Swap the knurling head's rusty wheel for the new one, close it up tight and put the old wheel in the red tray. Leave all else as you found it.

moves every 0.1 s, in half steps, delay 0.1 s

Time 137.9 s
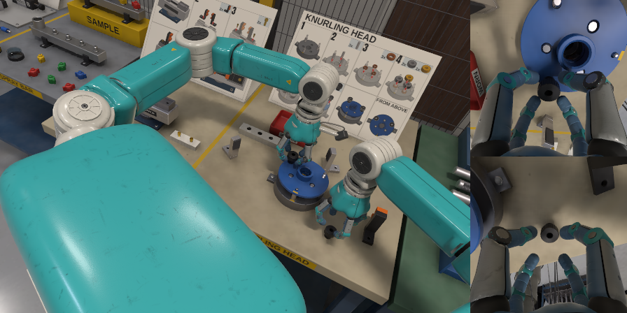C546 R574657354500600500497500400042t500472623i527500623m500528623r473500623e604602287 L554649395500600499566499425036t500525623i524500623m500476623r475500623e488603427

L498496499500382500500
L499496497500382500500
L499496497500380500500
L500496500498380499500e497490501
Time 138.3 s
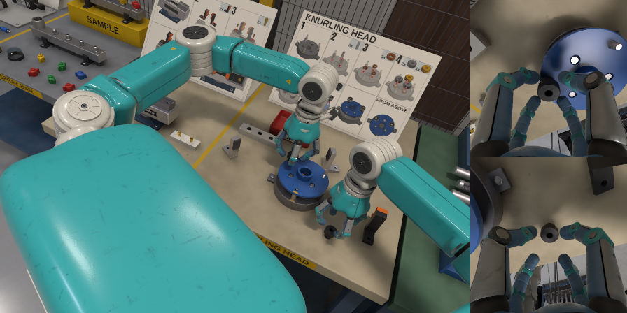C546 R574657354500600500497500400042t500472623i527500623m500528623r473500623e604602287 L554649395500600500600500505036t500525623i524500623m500476623r475500623e488602427

L500498500498382499500
L498498499500382500500
L499496497500382500500
L498496499500382500500
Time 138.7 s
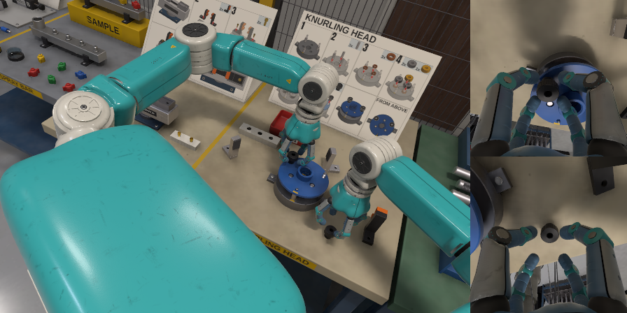C546 R574657354500600500497500400042t500472623i527500623m500528623r473500623e604602287 L554649395500600500567500574036t500525623i524500623m500476623r475500623e488600427

L498496499498382499500
L498498499498382499500
L498498499497382501500
L499496497499382502500
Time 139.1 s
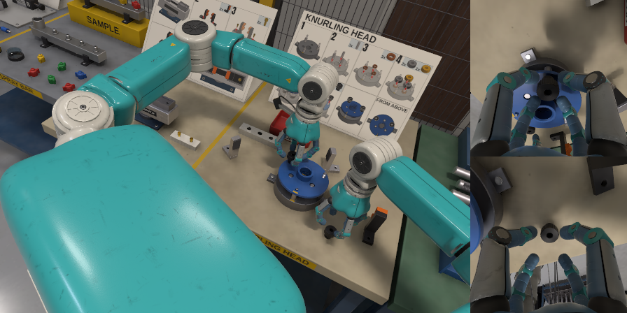C546 R574657354500600500497500400042t500472623i527500623m500528623r473500623e604602287 L554649395501600500485500599036t500525623i524500623m500476623r475500623e488598427

L499496497500390500500
L499496497500432500500
L498498499500476500500
hold
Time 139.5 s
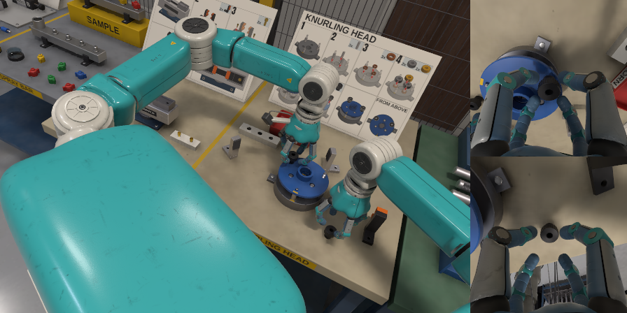C546 R574657354500600500497500400042t500472623i527500623m500528623r473500623e604602287 L554649395500600500429500570036t500525623i524500623m500476623r475500623e488597427

L498498499
R498500499t500503500i497500500m500497500r503500500 Lt500496500i496500500m500505500r505500500
R499514497t500504499i494500499m500495499r505500499 Lt500495500i495500500
R500532496t500503500i497500500m500498500r502500500 L498496499500502500500t500495500i495500500m500505500r505500500
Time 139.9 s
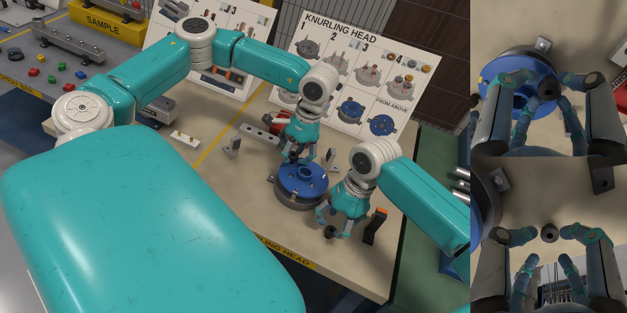C546 R574659354500600500497500400038t500475623i525500623m500526623r475500623e605603287 L554649395500600500429500570030t500522623i522500623m500478623r478500623e488597427

R499536497t500504499i493500498m500494498r507500498 Lt500495500i495500500m500506500r506500500
R499530497t500510496i486500494m500485494r515500494 L498498499500510500500t500495500i495500500m500506500r506500500
R498514499t500502499i497500499m500497499r503500499 L498498499500550500500t500499500i495500500m500503500r506500500
Rt500497501i505500502m500504502r495500502 L499498497500592500500t500496498i494500497m500507497r507500497
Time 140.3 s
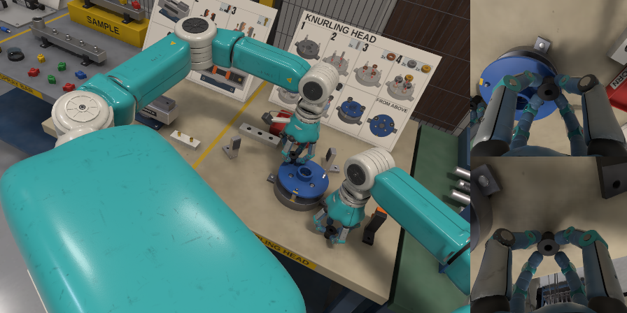C546 R574665353500600500497500400024t500481621i518500620m500518620r482500620e605607287 L554649395500600500442500581024t500519624i519500624m500481624r482500624e488598427

R498500499t500494503i507500503m500507504r493500503 L499498497501612498500t500489494i485500492m500517491r516500491
Rt500496502i506500503 L498498499501616498500t500483491i477500486m500524485r524500485
Rt500499501i503500501m500502501r498500501 L498498499502618501500t500483491i476500486m500524485r524500485
Ri501500500 L498496499502618501500
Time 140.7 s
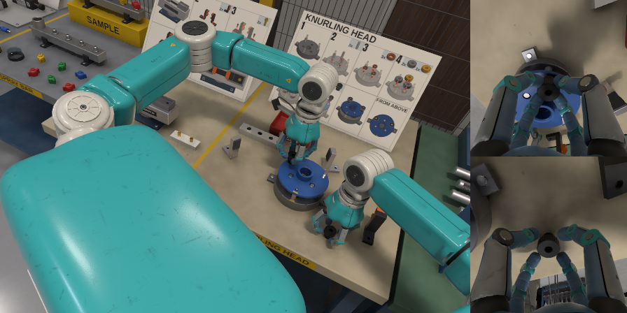C546 R574665353500600500497500400036t500475623i525500624m500525624r475500623e605607287 L554649395500600500524500597021t500518623i518500623m500483623r483500623e488600427

L498496499501618498500
Ri499500500 L500496500501618498500m500523486r523500486
L500496500503618499500
L500496500502618501500
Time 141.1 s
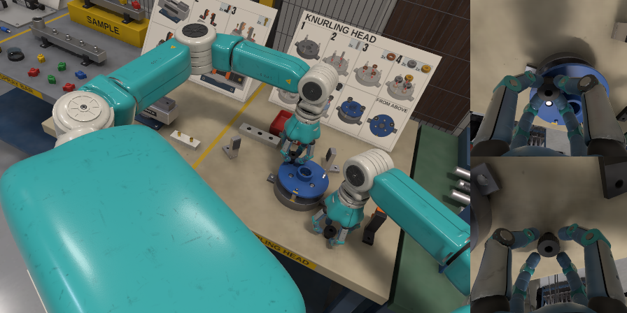C546 R574665353500600500497500400035t500476623i524500623m500524623r475500623e605607287 L554649395500600500590500543021t500517623i518500623m500483623r483500623e488601427

L500496500500618500500
L500496500501618498500
L500496500501618498500
L500496500503618499500
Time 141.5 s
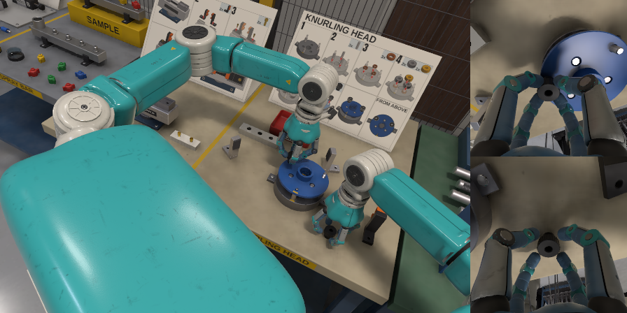C546 R574665353500600500497500400035t500476623i524500624m500524623r475500623e605607287 L554649395500600500590500457021t500517623i518500623m500483623r483500623e488602427

L500496500503618499500
L500496500500618500500
L501496498500618500500
L501496498500620500500
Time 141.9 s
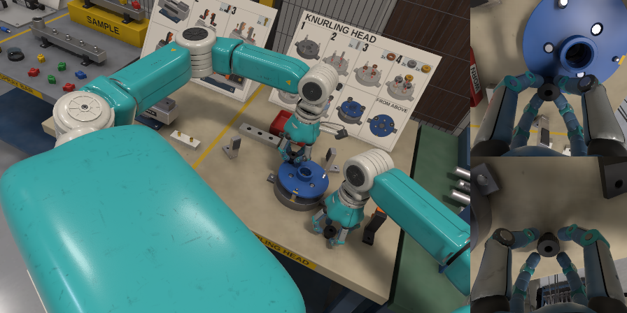C546 R574665353500600500497500400035t500476623i524500624m500524623r475500623e605607287 L554649395500600500523500403021t500517623i517500623m500483623r483500623e489603427

L501496498501620498500
L501496498501618498500
L501496498501618498500
L501496498502618501500
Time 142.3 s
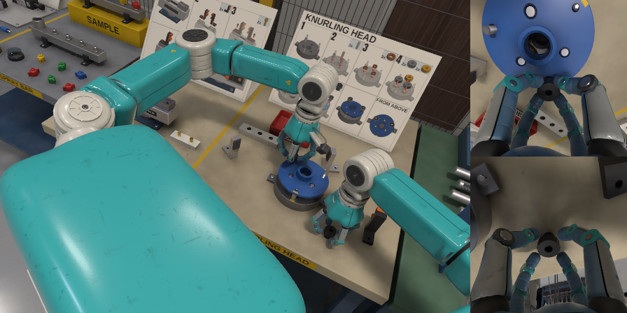C546 R574665353500600500497500400035t500476623i524500624m500524623r475500623e605607287 L554650395500600500438500421021t500517623i517500623m500483623r483500623e488604427

L499496497502618501500
L499496497501618498500
L499496497501620498500
L499496497502612501500
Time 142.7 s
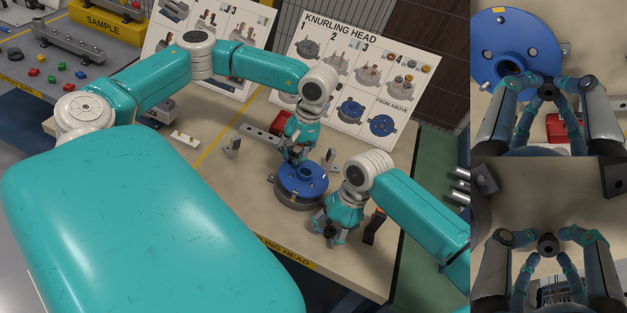C546 R574665353500600500497500400035t500476623i524500624m500524623r475500623e605607287 L554650395501600500400501499021t500517623i517500623m500483623r483500623e489605427

L499496497502568501500
L498496499500524500500
hold
hold
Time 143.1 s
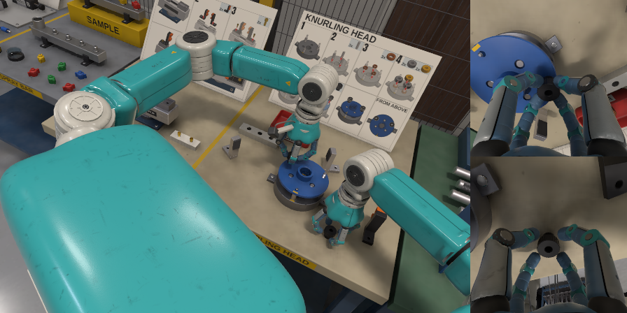C546 R574665353500600500497500400035t500476623i524500624m500524623r475500623e605607287 L554650395500600500404500529021t500517623i517500623m500483623r483500623e489605427

Rt500505500i495500500m500495500r505500500 L498496499500498500500t500488493i482500490m500518490r518500490
Ri494500500m500494500 L498496499500490500500t500496498i494500497m500506497r507500497
Rt500506500i494500500r506500500 L498496499500450500500t500501500i501500500m500499500r499500500
Rt500506500i494500500m500494500r506500500 L498496499500408500500t500502500i502500500m500498500r498500500
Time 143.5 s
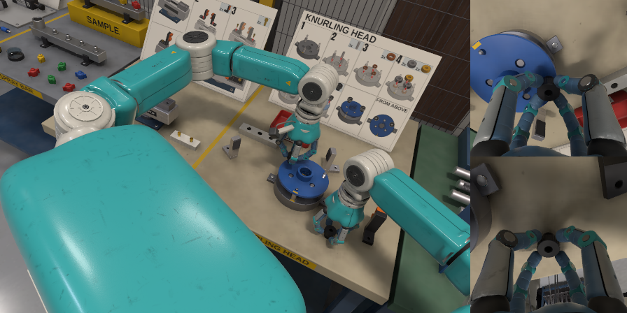C546 R574665353500600500497500400026t500481623i519500624m500520624r479500623e605607287 L554650395500600500401500513023t500518623i519500623m500482623r482500623e489605427

Rt500506500i494500500m500494500r506500500 L499496497500388500500t500503500i503500500m500497500r497500500
R498492499t500502499i497500499m500497499r503500499 L499498497498382499500t500504500i504500500m500496500r496500500
R498472499t500508496i488500494m500488494r511500494 L498498499498382499500t500505500i504500500m500495500r494500500
R498446499t500514491i479500487m500479487r520500488 L498498499500382500500t500503500r496500500
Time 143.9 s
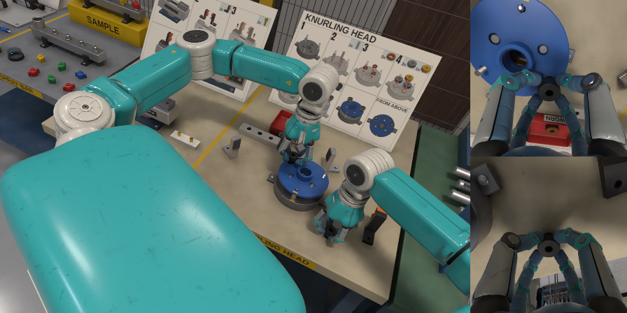C546 R574663353500600500497500400023t500482624i518500624m500518624r481500624e605606287 L554650395500600500426500433032t500523623i522500623m500478623r478500623e489604427

R499418497t500518489i474500484m500475484r525500485 L498496499500382500500i502500500
R504402495t500517490i475500485m500476485r524500486 L499496497498382499500
R527406483500510500500m500476486 L498498499498382499500
R551424468500520500500e508458458 L498498499500382500500
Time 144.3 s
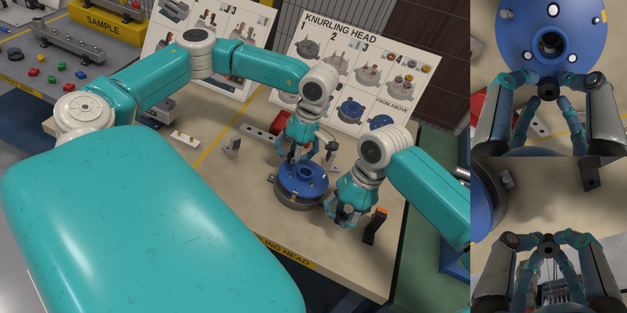C546 R577644352500600500494500400021t500483623i517500623m500517623r482500623e605596284 L554649395500600499506499400035t500524623i524500623m500476623r475500623e489604427

R570454454500524500500e513472440 L499498497500382500500
R574480452498526499500 L499496497500382500500
R562494459498522499500 L498498499500382500500
R543494473500516500500 L500496500498382499500
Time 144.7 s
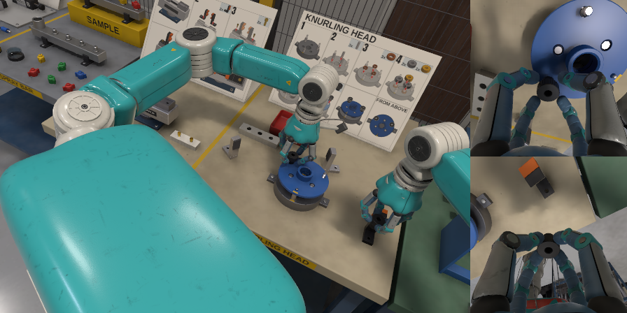C546 R593638342500600500475500403021t500483623i517500623m500517623r482500623e608593272 L554650395500600500587500451035t500524623i524500623m500475623r475500623e489603427

R520494485500508500500 L498496499498382499500
R504496495 L498496499500382500500
L498498499500382500500
L498498499500380500500
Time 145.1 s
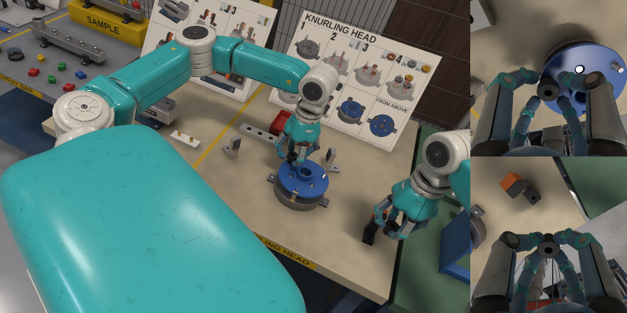C546 R595638341500600500473500404021t500483623i517500623m500517623r482500623e608593270 L554650395500600500593500537035t500524623i524500623m500475623r475500623e488602427

L498496499500380500500
L498496499498382499500
L498498499498382499500
L498498499500382500500
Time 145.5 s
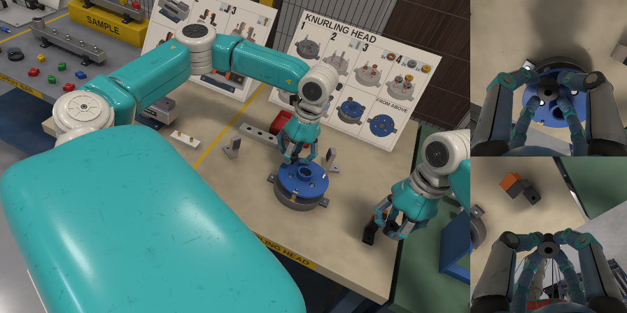C546 R595638341500600500473500404021t500483623i517500623m500517623r482500623e608593270 L554650395501600500539500592035t500524623i524500623m500475623r475500623e488601427

L499496497500382500500e501486498
L499496497498382499500
L498496499498382499500
L498498499499390502500
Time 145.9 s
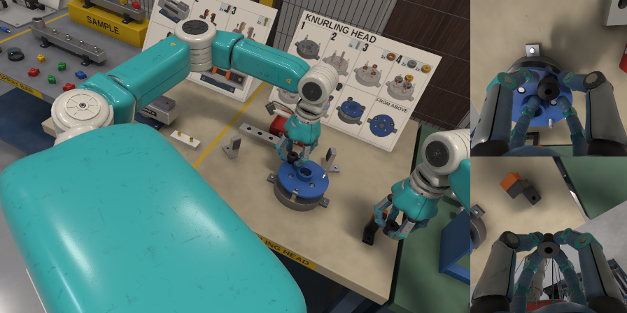C546 R595638341500600500473500404021t500483623i517500623m500517623r482500623e608593270 L554649395501600500453500588035t500524623i524500623m500475623r475500623e488599427

L500498500500432500500
L499498497500476500500
hold
hold
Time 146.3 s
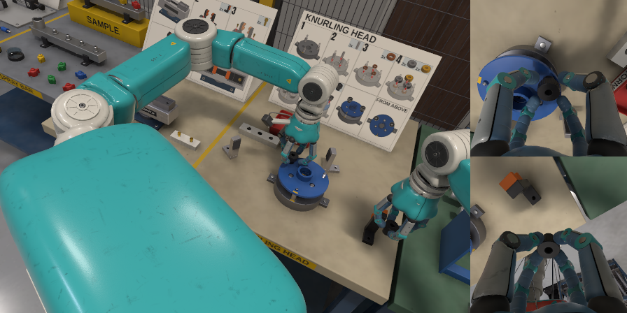C546 R595638341500600500473500404021t500483623i517500623m500517623r482500623e608593270 L554650395500600500429500570035t500524623i524500623m500475623r475500623e488598427

Lt500496500i496500500m500505500r505500500
L498496499500502500500i495500500r506500500
L498496499500504500500t500495500i495500500m500505500
L498496499500512500500t500495500i495500500m500506500r506500500
L498498499500550500500t500496500i495500500m500506500r506500500
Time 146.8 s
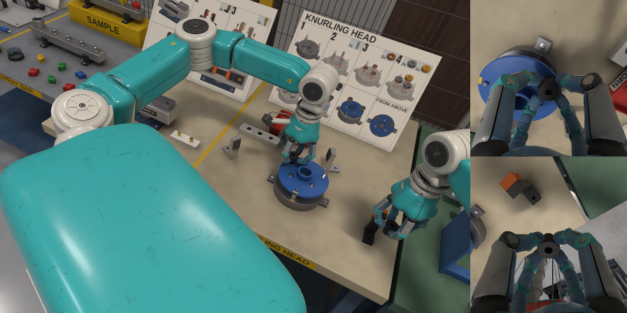C546 R595638341500600500473500404021t500483623i517500623m500517623r482500623e608593270 L554649395500600500430500572027t500520623i520500623m500480623r480500624e488598427

L498498499500590500500t500501500i497500500m500506500r501500500
L498498499501610498500t500490495i485500493m500515492r515500492
L498498499501618498500t500480488i472500482m500528481r529500481
L500498500502620501500t500473482i464500471m500536470r537500470
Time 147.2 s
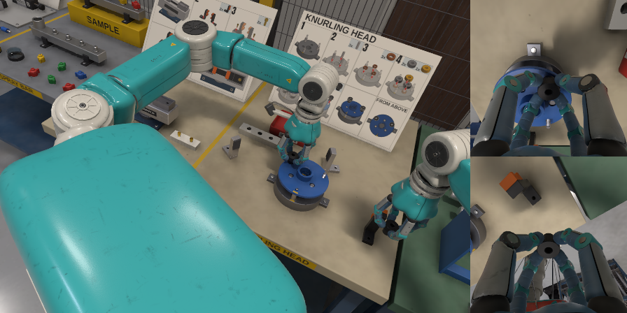C546 R595638341500600500473500404021t500483623i517500623m500517623r482500623e608593270 L554649395501600499490501600022t500518623i518500623m500483624r483500623e488600427

L500496500502618501500i465500472m500535472r536500471
L500496500501618498500t500475484r535500473
L500496500501620498500i465500473
L500496500503620499500
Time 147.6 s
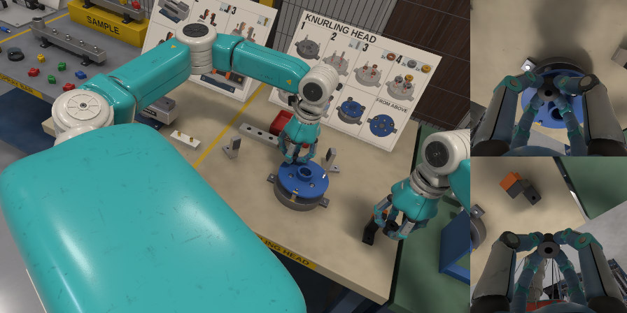C546 R595638341500600500473500404021t500483623i517500623m500517623r482500623e608593270 L554650395500600499572500569020t500517622i517500622m500484623r483500623e488601427

L500496500503618499500
L500496500501618498500
L500496500500620500500
L500496500500620500500
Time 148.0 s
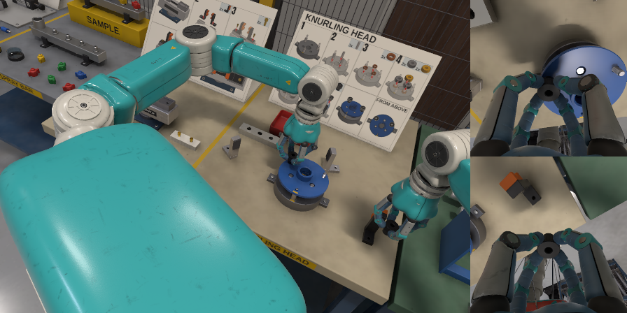C546 R595638341500600500473500404021t500483623i517500623m500517623r482500623e608593270 L554650395500600500599500487020t500517622i517500622m500484623r483500623e488602427

L501496498501620498500
L501494498501620498500
L501494498501618498500
L501496498501618498500
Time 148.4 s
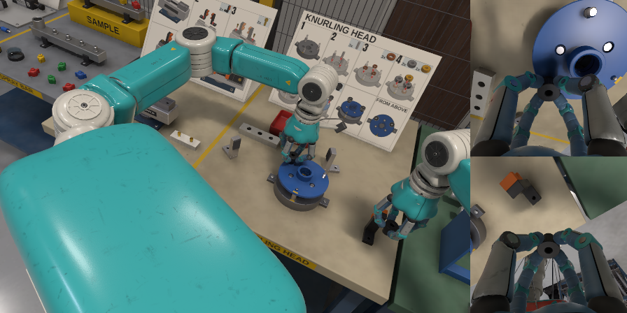C546 R595638341500600500473500404021t500483623i517500623m500517623r482500623e608593270 L554650395500600500551500414020t500517622i517500622m500484623r483500623e488603427

L501496498501620498500
L501494498502620501500
L501494498502620501500
L499496497501620498500
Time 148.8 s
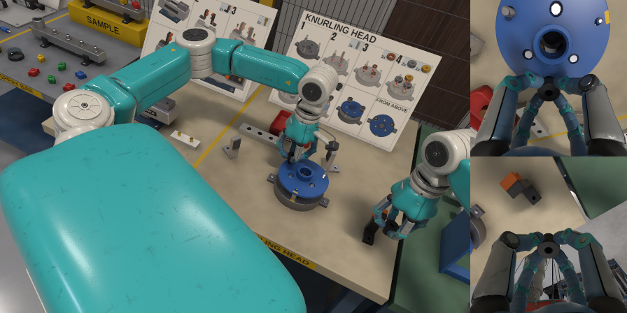C546 R595638341500600500473500404021t500483623i517500623m500517623r482500623e608593270 L554650395500600500455500411020t500517622i517500622m500484623r483500623e489604427

L499496497501618498500
L499494497500612500500
L499494497500606500500
L499496497500594500500
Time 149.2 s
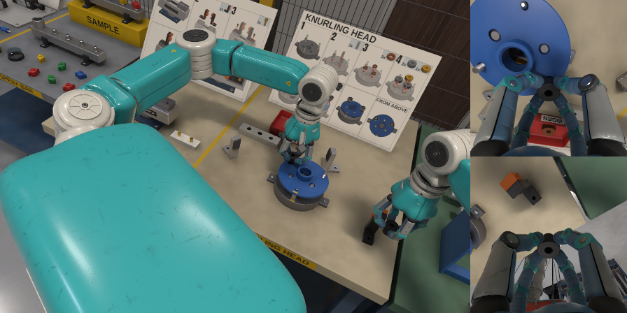C546 R595638341500600500473500404021t500483623i517500623m500517623r482500623e608593270 L554650395500600500407500464020t500518622i517500622m500484622r484500623e489604427

L499496497500578500500
L498496499500548500500
hold
hold
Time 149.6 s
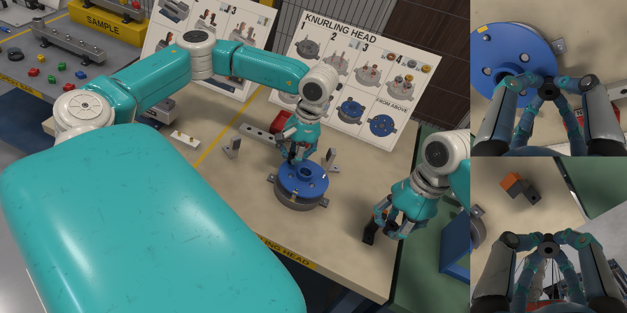C546 R595638341500600500473500404021t500483623i517500623m500517623r482500623e608593270 L554650395500600499400500508020t500518622i517500622m500485622r484500622e489605427

Li465501473m500533474r534501474
Lt500480488i472501481m500526482r527501482
L497494497t500493497i489500496m500510496r510500496
R497498503 L497490497t500501500i501500500m500499500r499500500
R485498524500496500500 L496468498t500502500i502500500m500498500r498500500
R472498553500490500500 L492444503501500498500t500503499i503500499m500497499r497500499
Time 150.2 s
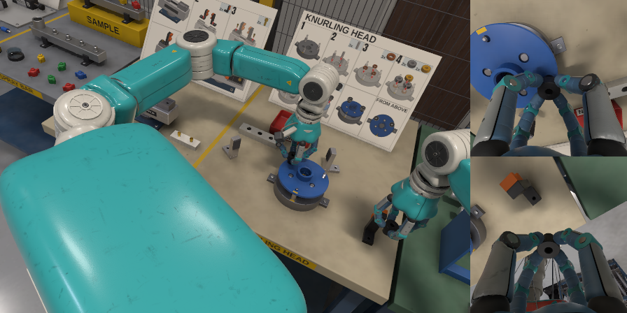C546 R595638342500600500473500404021t500483623i517500623m500517623r482500623e607593273 L554649395500600499400500509024t500520623i519500623m500482623r482500623e489603427

R459498583500484500500 L471436527501490498500t500504499i504500499m500496499r496500499
R451500601500480500500 L449446552500480500500t500513500i513500500m500486500r486500500
R445500609500478500500 L432466571500472500500t500514501i516500501m500483501r483500501
R443500610501476498500e439496609 L423484580500468500500m500485501
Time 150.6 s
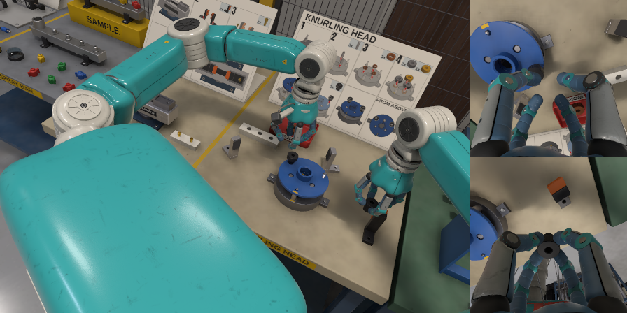C546 R585639361500600499486499401021t500483623i517500623m500517623r482500623e600594294 L547637403501600500400501499039t500528622i526500623m500475622r475500623e478598433

R446500607503478499500 L420492583499466502500t500506500
R450504598502480501500 L419492585499466502500r496500500
R467516566502486501500 L420490583500466500500t500501500
R482528531 L420492583500466500500
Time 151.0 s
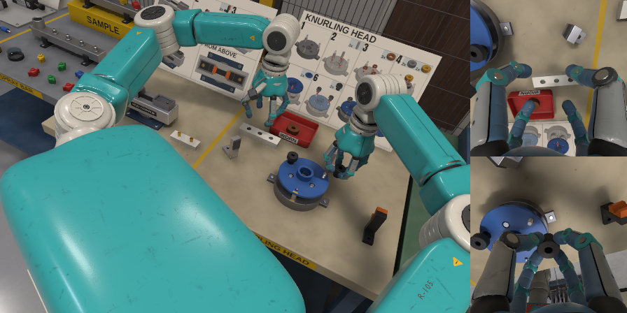C546 R574641384500600499502499400021t500483623i517500623m500517623r482500623e586595313 L530635422501600500404501473059t500536623i536500623m500464623r464500623e457598440

R495520511503498499500 L421492581500466500500
L423492582501466503500
L423492580501468503500
L429492572500470500500e431486494
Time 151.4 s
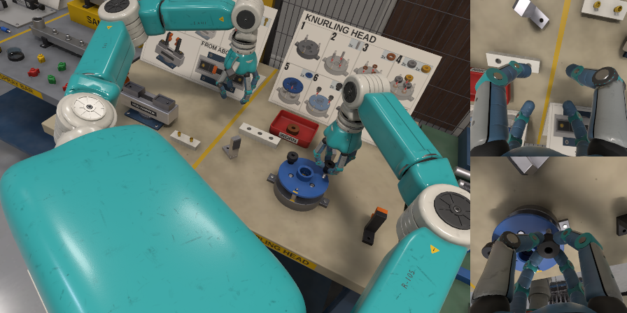C546 R573644386500600500504500400021t500483623i517500623m500517623r482500623e585597314 L512634440500600500414500449059t500536623i536500623m500464623r463500623e439597441

R499498497 L445494556500476500500
L463494539500484500500
L481496518
L493496506502498501500
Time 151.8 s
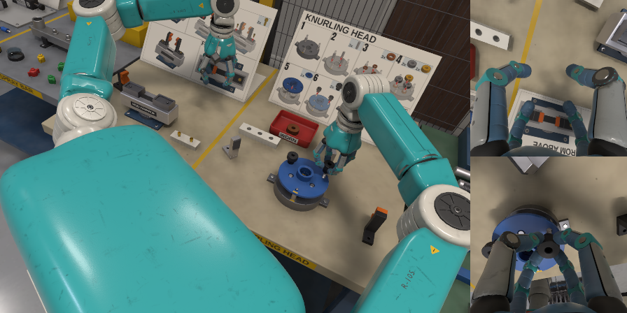C546 R573645386500600500503500400021t500483623i517500623m500517623r482500623e585597314 L502634451500600499423500436059t500536623i536500623m500464623r463500623e431595439

hold
L499496497
hold
hold
hold
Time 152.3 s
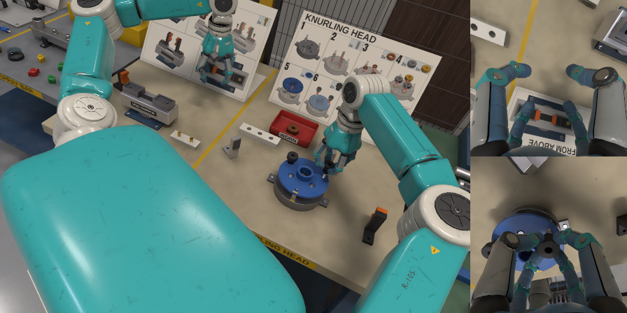C546 R573644386500600500503500400021t500483623i517500623m500517623r482500623e585597314 L502634451500600500423500436059t500536623i536500623m500464623r463500623e431595439

R500500500
R500504500
R499508497
R499508497
R499508497
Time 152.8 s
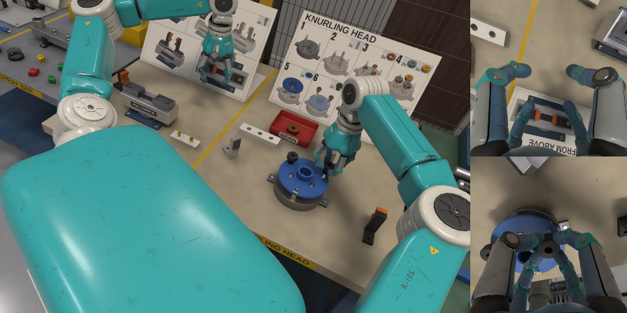C546 R573646386500600500503500400021t500483623i517500623m500517623r482500623e585598314 L502634451500600500423500436059t500536623i536500623m500464623r463500623e431595439

R498508499
R498508499
R498506499
hold
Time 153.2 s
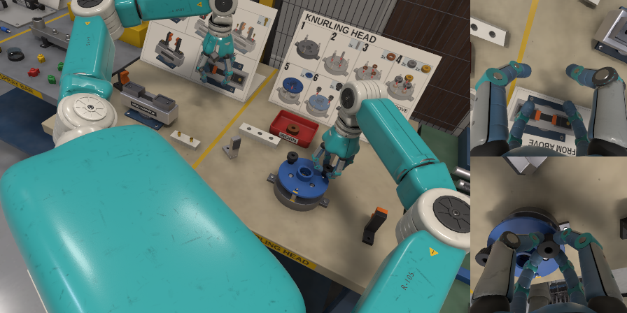C546 R573648386500600500503500400021t500483623i517500623m500517623r482500623e585599314 L502634451500600500423500436059t500536623i536500623m500464623r463500623e431595439

hold
R499498497498550499500e499494502
R499498497498600499500
R499498497500616500500
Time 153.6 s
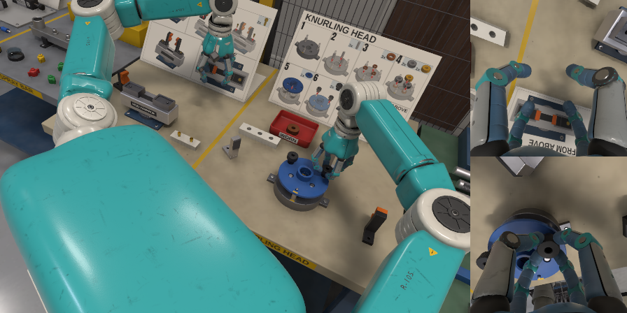C546 R573649386500600499478499402021t500483623i517500623m500517623r482500623e585598315 L502634451500600500423500436059t500536623i536500623m500464623r463500623e431595439

R499498497500618500500e501494498 Le500502500
R499498497501618498500
R497498497501618498500
R497498497500618500500e500496500
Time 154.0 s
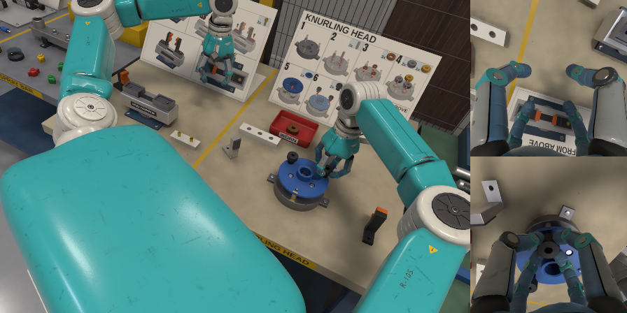C546 R573649386500600500411500455021t500483623i517500623m500517623r482500623e585598314 L502634451500600500423500436059t500536623i536500623m500464623r463500623e431595439

R496498498500618500500
R496498498500618500500
R496498498500618500500e497490501
R498498499500618500500
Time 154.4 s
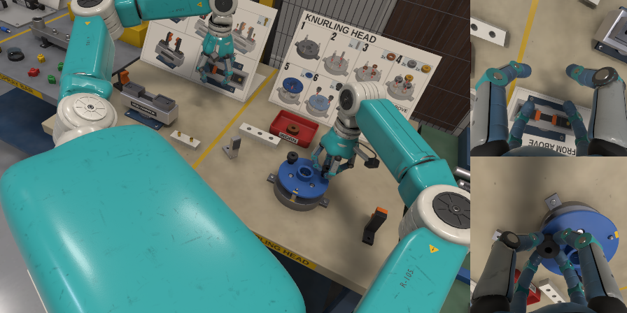C546 R573649386500600500409500541021t500483623i517500623m500517623r482500623e585596314 L502634451500600500423500436059t500536623i536500623m500464623r463500623e431595439

R498498499500620500500
R498498499500620500500
R498498499498618499500e496490500
R498498499499618497500
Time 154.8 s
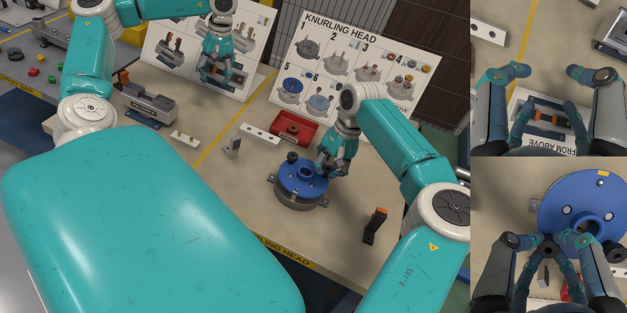C546 R573649386500600500476500597021t500483623i517500623m500517623r482500623e584595314 L502634451500600500423500436059t500536623i536500623m500464623r463500623e431595439

R498498499501618498500
R498498499500618500500e497492501
R498498499500618500500
R498498499501618498500
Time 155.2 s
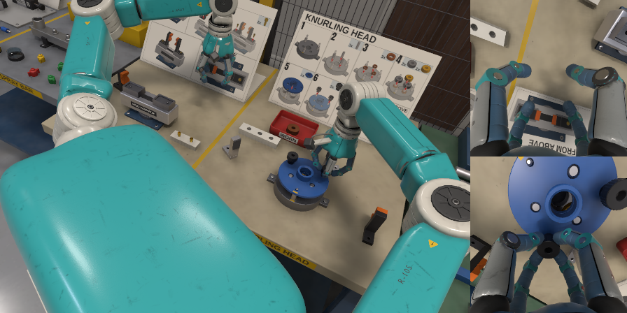C546 R573649386500600499560501580021t500483623i517500623m500517623r482500623e584593314 L502634451500600500423500436059t500536623i536500623m500464623r463500623e431595439

R498498499501618498500e495486502
R498498499500618500500t500516492i476499485m499476486r524499486
R498498499500618500500
R498498499500618500500e496488500
